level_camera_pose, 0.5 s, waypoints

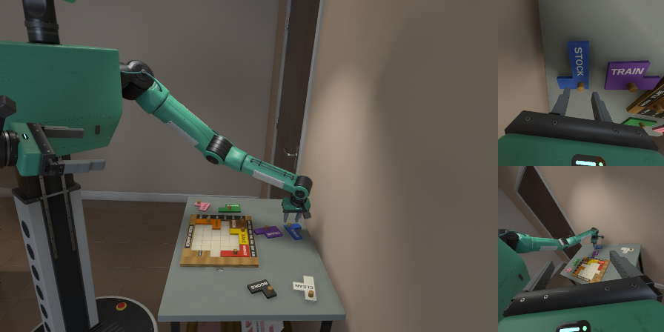R -322 208 587, 67 18 72, 66 30 -69, 110. L 236 671 1140, -5 93 37, -99 -1 -12, 42. Base. Camera 727, 3 36 93, 100 -7 0
R420552397567518572566530431110 L559668535495593537401499488042 B500500500

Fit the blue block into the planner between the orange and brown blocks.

R419552397567517572566530431110 L559669535496593538401500488042
